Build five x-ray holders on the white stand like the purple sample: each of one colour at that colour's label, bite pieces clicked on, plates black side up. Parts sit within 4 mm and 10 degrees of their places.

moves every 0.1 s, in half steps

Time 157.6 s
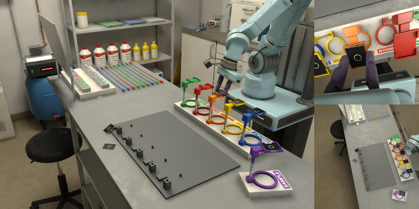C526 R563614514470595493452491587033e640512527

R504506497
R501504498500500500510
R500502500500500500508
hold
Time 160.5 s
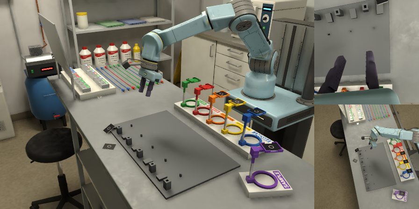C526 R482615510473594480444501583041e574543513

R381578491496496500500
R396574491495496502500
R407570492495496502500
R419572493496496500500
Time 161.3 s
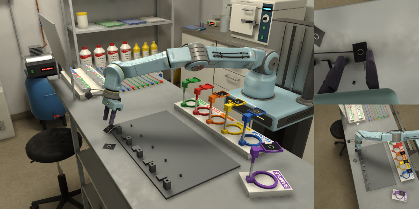C526 R446645508475593475441506581041e540584528

hold
hold
hold
R500500500
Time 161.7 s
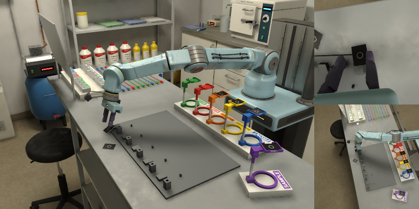C526 R446646508474593474441506581041e540585528

hold
R500502500
R501510498500498500500
R501518498
R499520497500498500500
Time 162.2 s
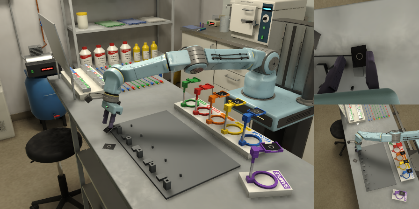C526 R446647508474593474440506580041e539586528

R501516498
R501514498
R501512498500498500500
hold
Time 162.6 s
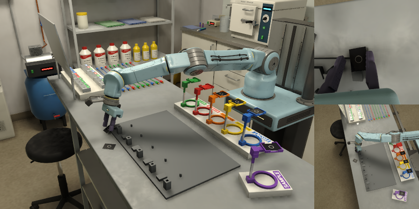C526 R446651507475593474439506579041e539588529

hold
R500498500499500502460
hold
hold
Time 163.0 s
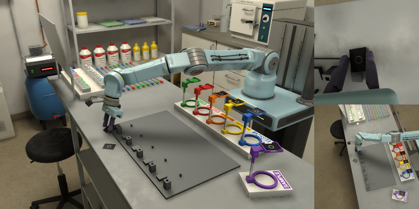C526 R446651507474593474439505579034e539588528

hold
hold
hold
R500488500
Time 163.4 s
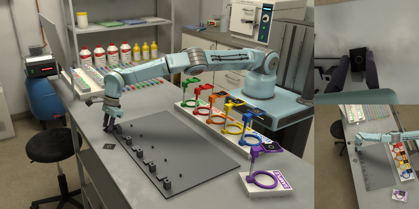C526 R446651507474593474439505579033e539588528

R502472501
R507448503500494500500
R519430507499482502500
R540420514498464504500e528414493
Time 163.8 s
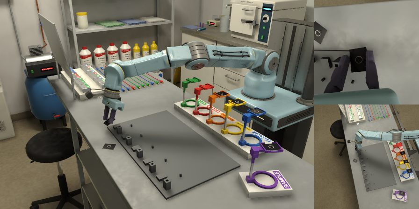C526 R448641508475593472434505575033e541579528

R561422520497448505500
R575424524497436505500
R582428527496428505500
R586430529493424506500
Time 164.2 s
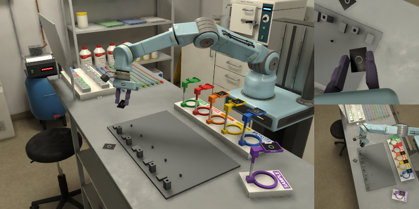C526 R463625513486591460408503538033e549556530

R593430533491420505500
R600432536492414503500
R607448541490408502500
R612468544489404499500
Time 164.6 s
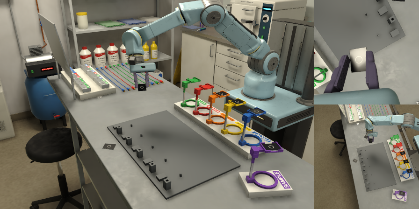C526 R485611520511588453403499476033e556538543

R614484545488402497500
R614494545489402495500
R612500548490404493500
R611500550491402491500
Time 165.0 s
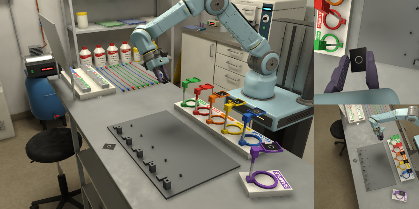C526 R507609528540584463436496423033e560530552

R611500550492402489500
R610500552494402489500
R604498551497406488500
R596500549497410488500
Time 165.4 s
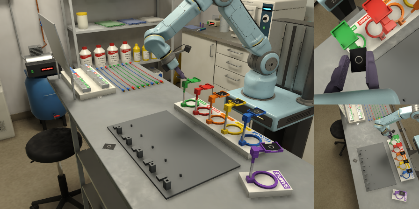C526 R534609540563578502512492401033e567523555

R576506540501426489500
R554510530502446492500
R528512515502470496500
R510512507
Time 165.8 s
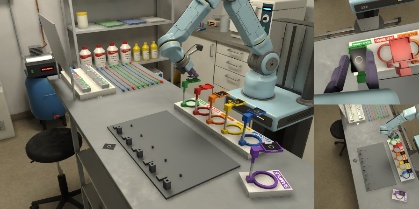C526 R546610547562574526549490413033e573519554

R502506501500498500500
R500502500
hold
hold
R501504503499498502500
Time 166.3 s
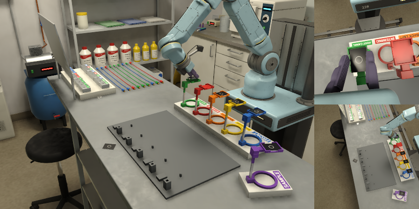C526 R546611547561574528551490414033e573520553

R503508504498496504500
R503508504
R502508505499498502500
R502508505
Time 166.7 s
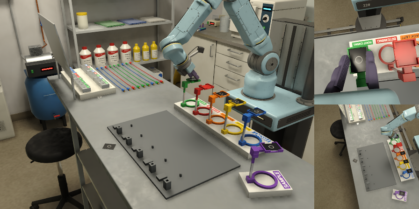C526 R547613548559575529553491416033e573519554

R501506503500500500510
R498502499500500500508
hold
R500500500
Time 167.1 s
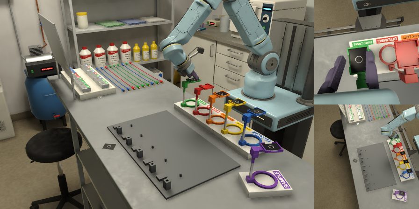C526 R547614548559576528553491416041e573520554

hold
R501500498
R504498497
hold
hold
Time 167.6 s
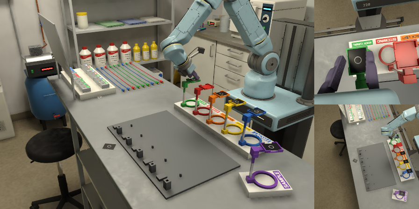C526 R547614548559576529553491416041e573519554

hold
R500486500
R496474498500498500500
R486476491500490500500
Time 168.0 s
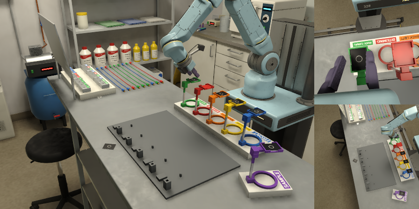C526 R547611548559576529553491416041e574518554

R470488479499478502500
R440496459498454504500
R414500442497434505500
R396504429497422507500
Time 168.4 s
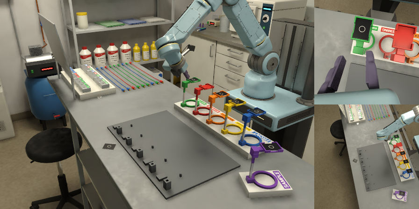C526 R532609538541578548582492443041e571523548

R385510424494416508500
R381526420494412508500
R382544418493412506500
R381558415492412503500
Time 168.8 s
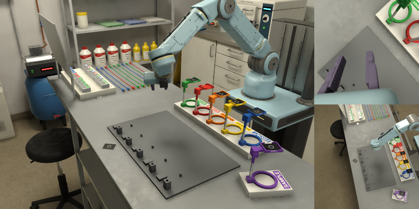C526 R506616520502582558600494506041e563534535

R380568413491412505500
R382572412490412502500
R381572409491410500500
R381574409491410500500
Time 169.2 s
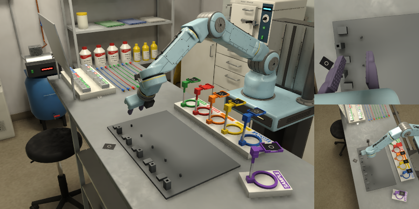C526 R480631500468585542575496566041e554551528

R387572412489412499500
R400564422492422498500
R414556433495434497500
R432546446495446497500
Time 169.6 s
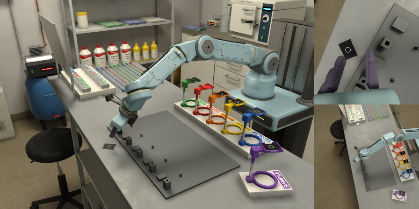C526 R460644484454588516529498596041e544573526

R450536461495460497500
R471522477496478498500
R489510490499490502500
hold
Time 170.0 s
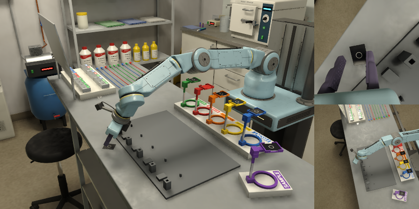C526 R455648480453588508515499599041e542586524

hold
R497500501
hold
R500500500
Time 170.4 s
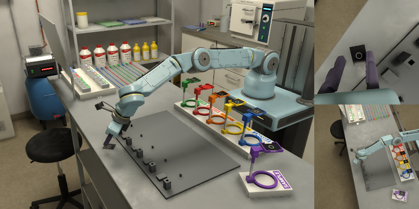C526 R454648480453588508515499599041e542586524

R501506498
R501514498
R501520498
R499520497
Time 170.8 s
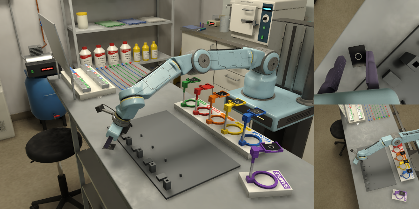C526 R455651480453588508515499599041e542587524

R499518497
R501514498
R500508500
hold
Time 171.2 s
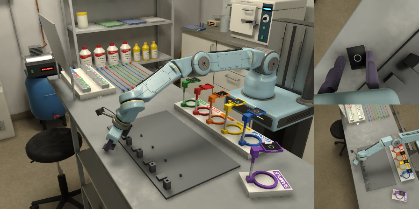C526 R455653479453588508515499599041e542590523

hold
R500502500500500500460
hold
hold
hold
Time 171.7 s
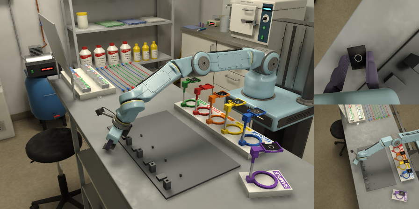C526 R454654479453588508515499599034e542590524

hold
hold
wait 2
R500490500
R502472501500502500500
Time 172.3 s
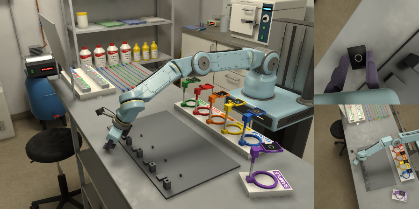C526 R455653479453588508515499599033e542589524

R508446506500508500500
R523426513499516497500
R552418526500536496500
R580414542502556496500
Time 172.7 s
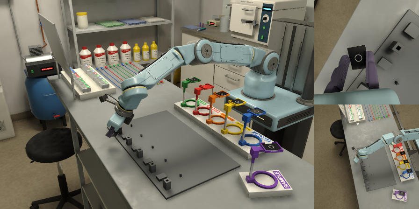C526 R460639483456589514529500596033e544574525

R605412554502572496500e544376514
R622410564501584494500
R630414567502590492500
R633418565502592492500
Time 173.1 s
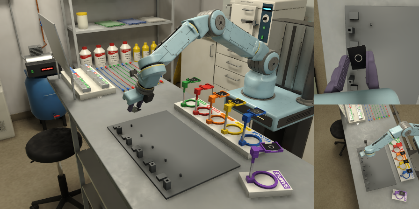C526 R485620496474590536578498563033e556547529

R632436562499592493500
R632456562496592494500
R633476560496592494500
R632492557496590494500
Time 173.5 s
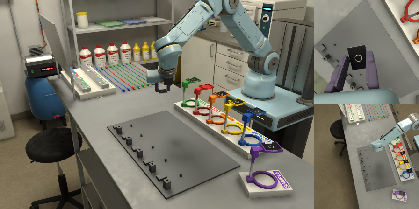C526 R514609509504591541600496499033e568529537

R630500557496590494500
R631500555495590496500
R626498552495588497500
R617500548495582497500
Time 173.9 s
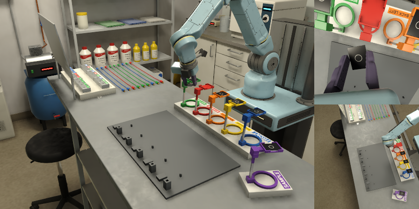C526 R543609521529592525578493438033e581516549

R590504538496564498500
R561506526498546499500
R530510512498524499500
R509512504
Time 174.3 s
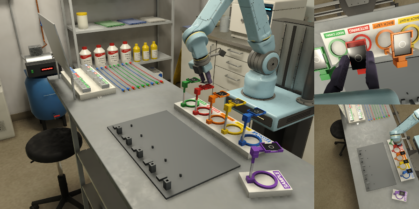C526 R557611527536593511551491415033e589510555

R502510501
hold
hold
hold
R500504500
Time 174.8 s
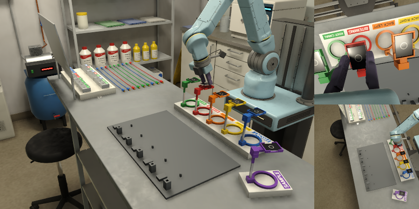C526 R557612527536593511551490414033e589510555

R501508503
R502510505
R502508505
R500506504
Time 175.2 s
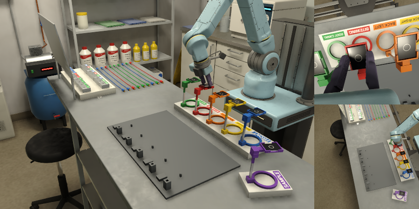C526 R558614528536593511551490414033e588510555

R499506502500500500510
R500504500500500500508
hold
hold
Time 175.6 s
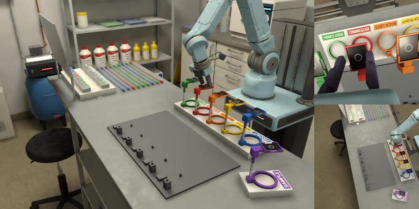C526 R558615528536593511551490414041e588511555

hold
R501498498
R502498496
hold
R501500498
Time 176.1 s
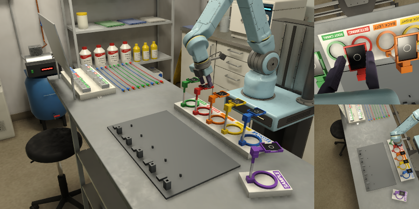C526 R558614527536593511551490414041e588511554

hold
hold
R500492500
R500482500
R502462501
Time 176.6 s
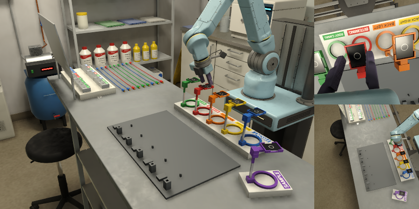C526 R558611527536593511551490414041e589510555

R500444500500500500531
R500432500
R500428500
R500432500
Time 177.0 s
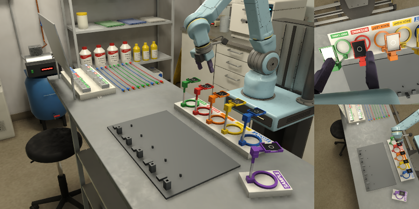C526 R558598527536593511551490414064e597506559

R500444500
R500464500
R499480502
R500492500
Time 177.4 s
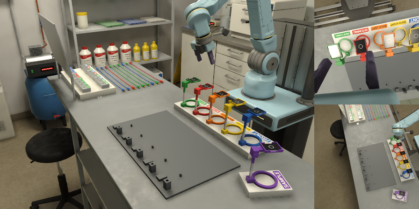C526 R558589527536593511551490414072e601505560

R500498500
hold
hold
hold
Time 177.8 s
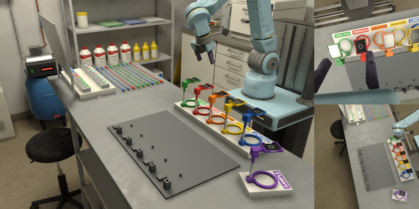C526 R558589527536593511551490414072e601505560

hold
hold
hold
hold
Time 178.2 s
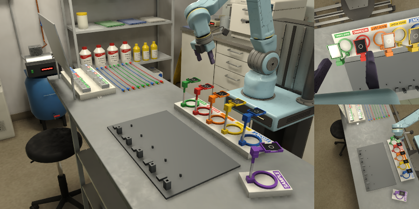C526 R558589527536593511551490414072e601505560

done
